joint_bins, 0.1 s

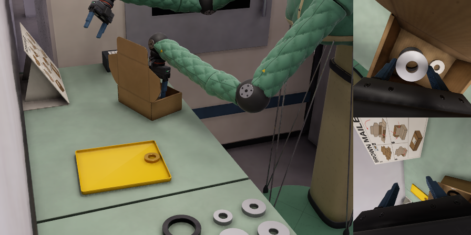R joints 41 39 -30 82 77 -65 67, 956 -336 281, 45 57 -68, -60 -37 -71, 71. L joints 39 10 -61 89 28 -103 104, 718 -97 74, 12 12 -99, 71 -70 0, 79. Torso joints 884. Base. Camera 928 1638 875, -15 -87 -47, -99 17 1

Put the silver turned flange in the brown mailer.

128 128 128 128 128 128 128 165 127 128 126 125 127 132 128 161 128 128 128 128
